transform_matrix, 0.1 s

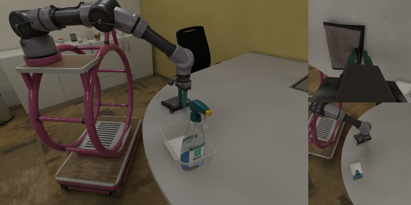R 246 664 24, 0 0 -100, 77 64 0, 24. Camera 1045 665 515, -84 -16 -51, -16 99 -5
matrix: -0.635 0.772 0.000 0.246 0.772 0.635 -0.002 0.664 -0.001 -0.001 -1.000 0.024; gripper: 0.024

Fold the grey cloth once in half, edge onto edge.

matrix: -0.652 0.758 -0.010 0.241 0.758 0.652 0.005 0.661 0.011 -0.004 -1.000 0.041; gripper: 0.044
